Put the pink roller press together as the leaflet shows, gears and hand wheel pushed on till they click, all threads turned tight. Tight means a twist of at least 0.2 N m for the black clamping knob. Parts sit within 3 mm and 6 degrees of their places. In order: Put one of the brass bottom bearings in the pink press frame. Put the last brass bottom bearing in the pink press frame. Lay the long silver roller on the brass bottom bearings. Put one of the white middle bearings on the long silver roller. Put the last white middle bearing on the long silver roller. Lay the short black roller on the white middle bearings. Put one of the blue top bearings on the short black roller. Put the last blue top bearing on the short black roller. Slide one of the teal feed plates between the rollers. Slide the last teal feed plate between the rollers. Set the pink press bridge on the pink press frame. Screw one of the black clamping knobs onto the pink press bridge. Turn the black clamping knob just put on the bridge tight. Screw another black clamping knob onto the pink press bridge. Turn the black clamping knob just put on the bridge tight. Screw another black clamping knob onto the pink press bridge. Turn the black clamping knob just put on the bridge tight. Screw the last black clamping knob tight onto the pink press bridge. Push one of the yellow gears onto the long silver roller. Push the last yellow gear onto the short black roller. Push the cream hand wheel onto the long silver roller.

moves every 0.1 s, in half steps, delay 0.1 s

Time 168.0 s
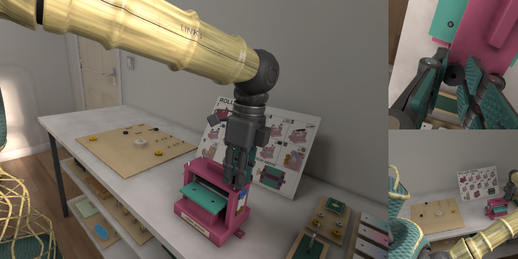C520 R533565354500600501560499580022e429481298

R498508500
R500510502
R500506502
R500502502
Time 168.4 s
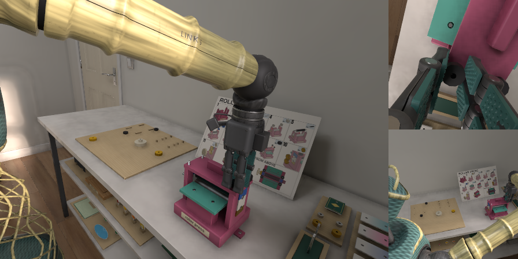C520 R532567354500600501560499580022e430482298

hold
hold
R500502502500542500500e499474516
R500502502500586500500
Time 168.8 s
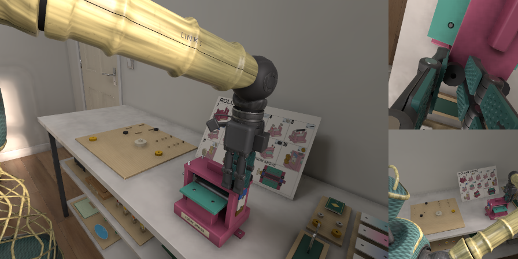C520 R532567354500600501563499578022e430482298

R500502502498602500500
R500502502498604500500e499478516
R500502500500604500500
R500500500500602500500
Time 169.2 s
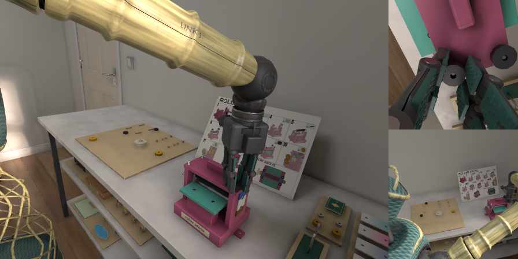C520 R532567354501600501599499511022e429475302

R500500502498602500500e501478520
R500500502498602500510
R500500502500576500508
R500500500500534500500
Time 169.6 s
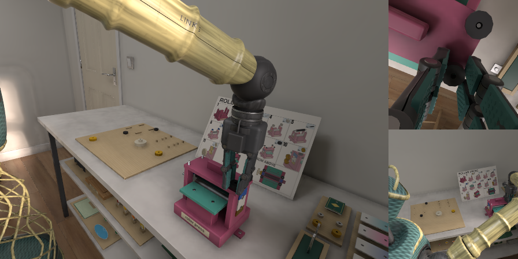C520 R532567354501600500580500440026e429470306

hold
hold
R502500500
R506502498
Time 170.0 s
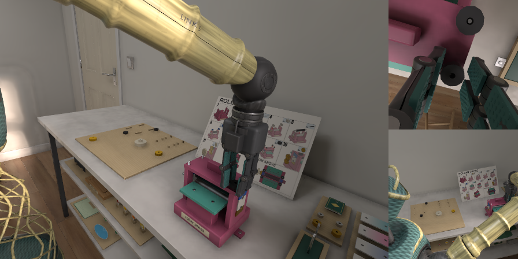C520 R533567354501600500575500434030e429469307

R513502509
R524500526
R522500531
R507498522
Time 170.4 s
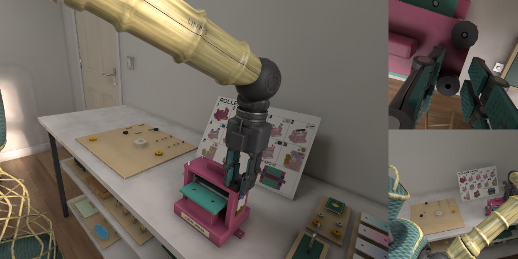C520 R536568357500600501575500434030e432470311

R482498501
R467496478e480492465
R464498466e475492454
R462498464e473490454
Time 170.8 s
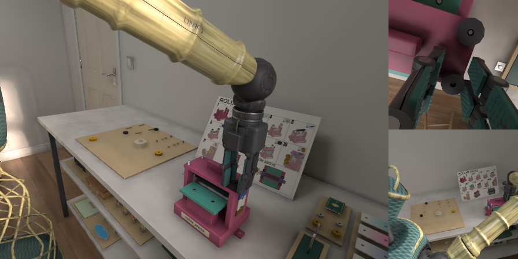C520 R532568355501600500575499434030e430469309

R476496468e482496467
R495498480
R516498501
R529500524
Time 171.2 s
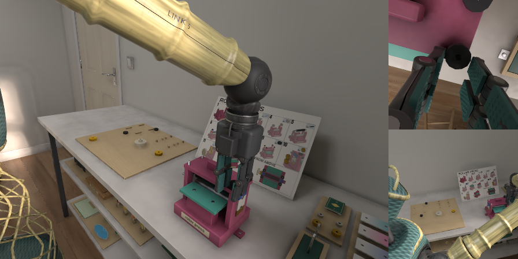C520 R530568350501600501575500434031e427469303

R536500536
R540500539
R524500534
R505498522
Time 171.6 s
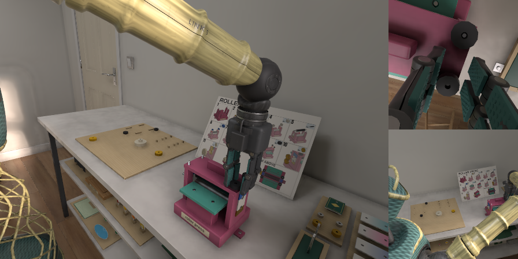C520 R536568357500600501575500434031e432470311

R484498501
R469498478e480490465
R464498466e475492454
R460498463e473490454
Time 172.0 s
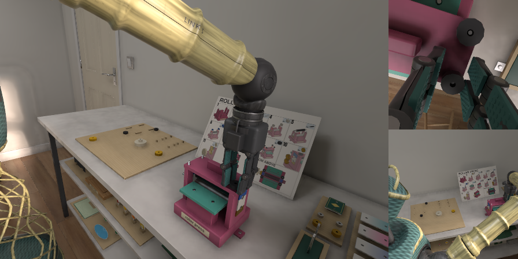C520 R532568355501600500575499434030e430469309

R476496468e482496467
R495496480
R516498501
R529500524
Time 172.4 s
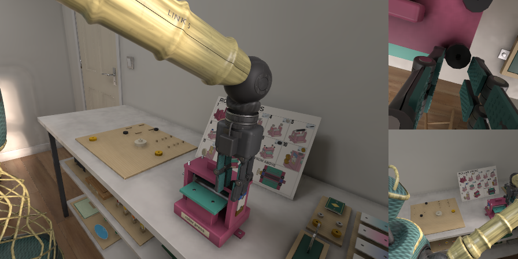C520 R529567350501600501575500434031e426468302

R536500536
R540500539
R524500534
R505498522
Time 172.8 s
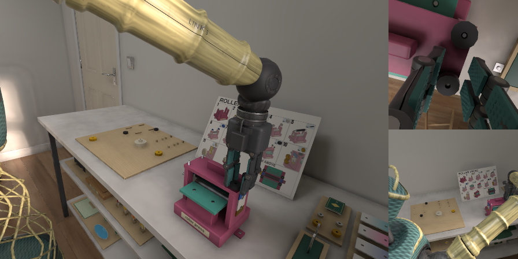C520 R536568357500600501575500434031e432470311

R484498501
R469498478e480492465
R464498466e475492454
R460498463e473492452
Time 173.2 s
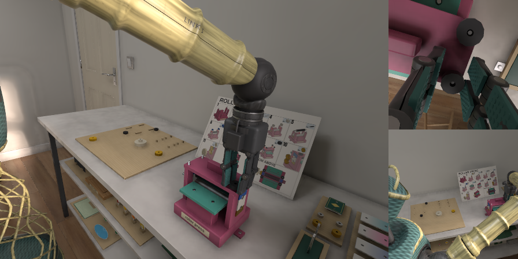C520 R532568355501600500575499434030e430469309

R476496468
R495498480
R516498501
R529500524
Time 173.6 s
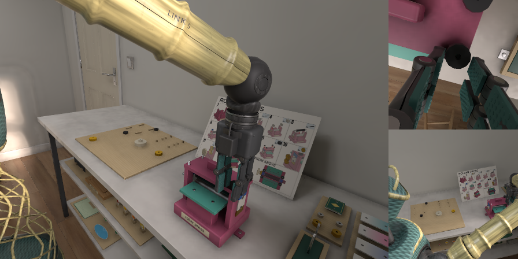C520 R529568350501600501575500434031e426468302

R536500536
R540500539
R524500534
R505500520
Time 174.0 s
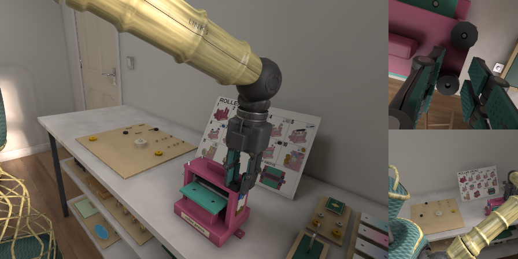C520 R536568357500600501575500434031e432470311

R484500501
R469498480e480490465
R464496466e475490454
R460496463e473490454
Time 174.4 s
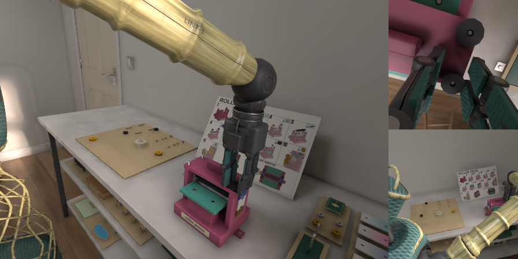C520 R531568354501600500575499434030e429468306

R476496468e482496469
R495496480e495504488
R516496501e509508511
R529500524e522510531
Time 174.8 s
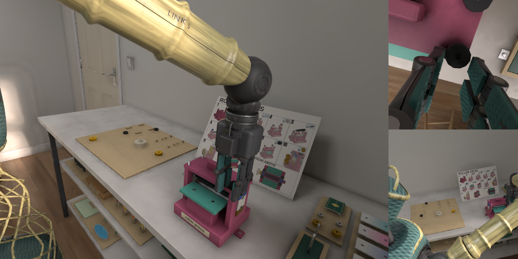C520 R530567350501600501575500434030e427469303

R536500536e527510544
R540500539e529514548
R524500534
R505500520
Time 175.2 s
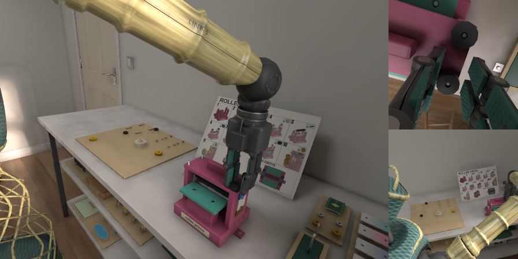C520 R536567357500600501575500434030e431470310

R484500501
R469498480
R464496466
R460496463
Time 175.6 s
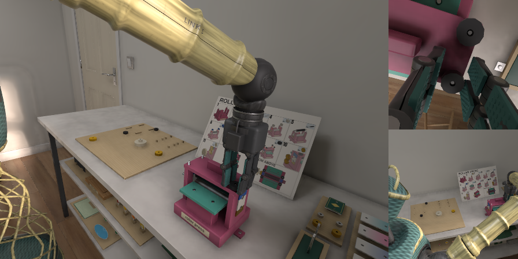C520 R533568355501600500575499434030e430469309

R476496468
R495496480
R516496501e511512509
R529500524e522516527
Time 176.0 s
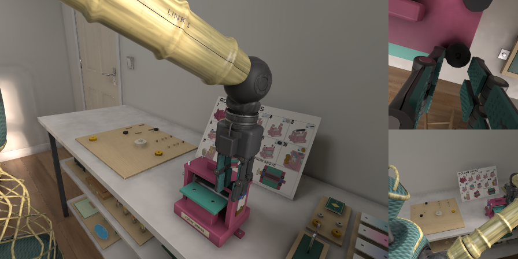C520 R529567350501600501575500434030e426467303

R536500536
R540500539
R526500534
R508500525
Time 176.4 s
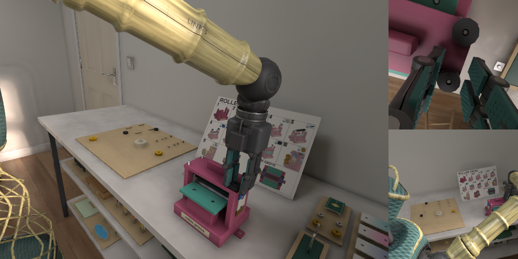C520 R535567357500600500575501434031e431470310

R488502501
R476498474
R478496471500500500484
hold
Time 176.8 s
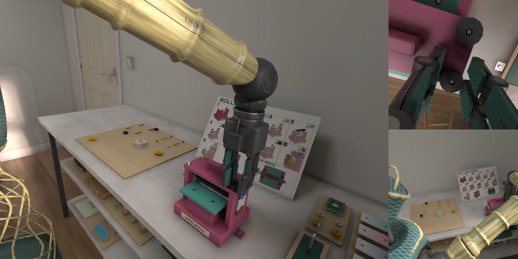C520 R533568355501600500575500434030e430469309

R500500500
hold
hold
hold
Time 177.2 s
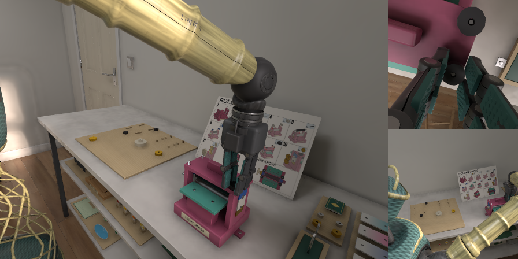C520 R532567354500600500575500434022e429468308

R500500502500542500500e500494506
R500500500500586500500
R500500500500600500500
R500500500498602500500e500476528
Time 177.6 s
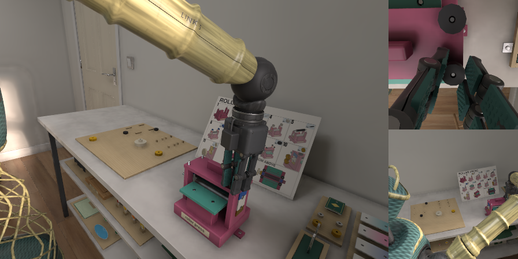C520 R532568354500600501543501410023e429467310

R500500500498602500500
R500500500500596500500
R500500500498562500500
R500500500498524500500
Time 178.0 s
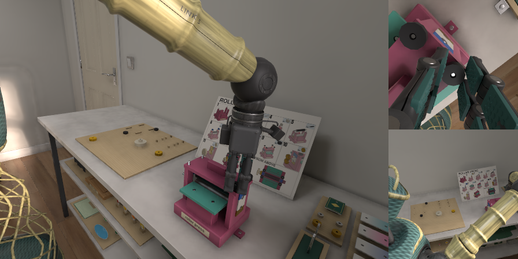C520 R532568354500600501476501403024e429461316

hold
hold
R500500500500532500500e500496506
R500500500500556500500
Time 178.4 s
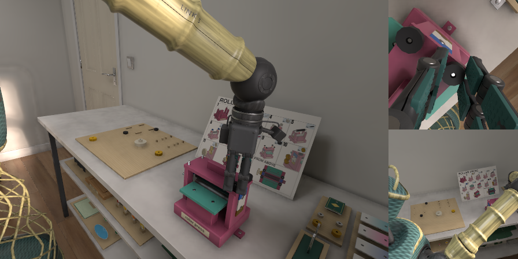C520 R532568354500600500469500405024e429460318

R500500500500542500500
R500498500
hold
hold
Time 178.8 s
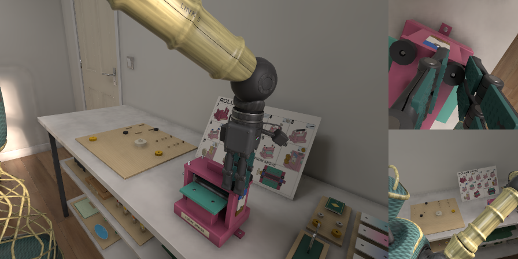C520 R532568354500600500447500415022e429459320

R500498500500500500514
hold
R500496500
hold
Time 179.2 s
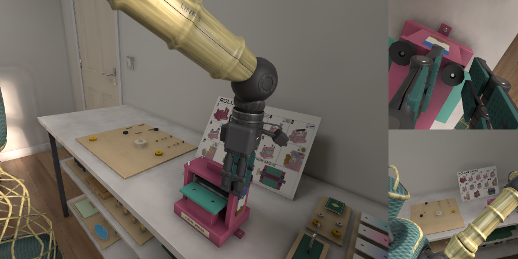C520 R532568354500600501447500415036e429459320

hold
hold
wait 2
R500486502
R498470504498500500516
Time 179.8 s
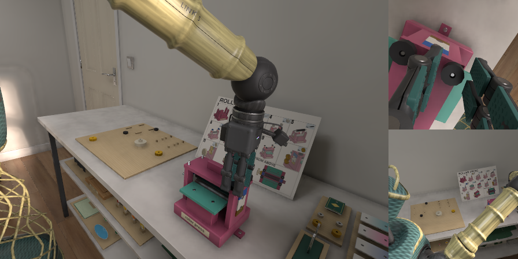C520 R533567354500600501447500415036e429459320

R487454515498498500500
R476448531500492500500e478468497
R456462555500484500500e478466499
R439484576500480500500e479464509
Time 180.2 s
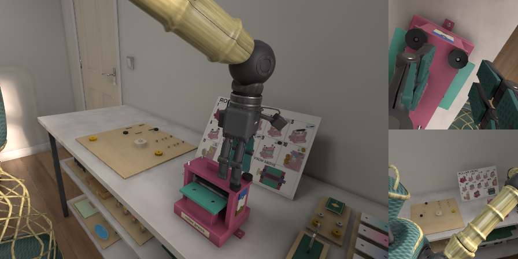C520 R530559358500600500449500414052e426453320

R428498594500476502500e481464519
R424502601500472502500e484468525
R421508603500470500500e488472529
R419514603500472500500e492476532
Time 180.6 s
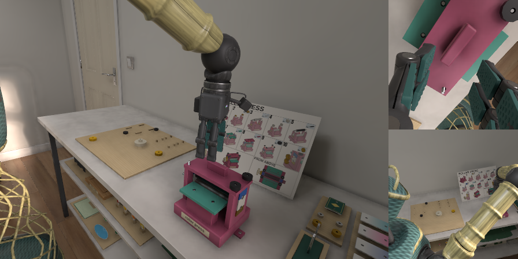C520 R515557377500600500466500406052e422445324

R419518603502472502500
R422520601502472502500
R422522601500472502500e503488546
R421522603500472502500e505492548
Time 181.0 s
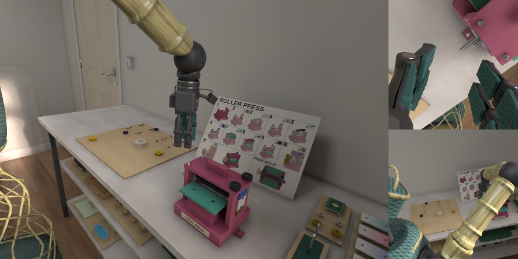C520 R498561399501600500487500401052e421440333

R422522601502472500500e505492552
R422522601502472500500e505494556
R422520601502472502500e506496562
R421522603500472502500e506500566
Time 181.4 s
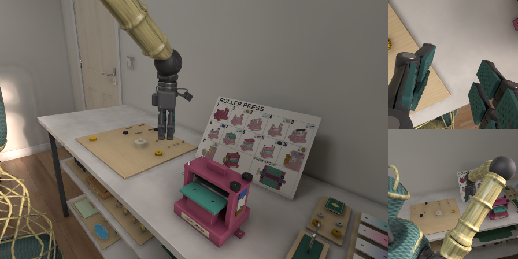C520 R480566422501600500509499400052e421438345

R421522603500472500500e506502570
R422522601502472500500
R424520601502472502500
R424520601500472502500e501510578
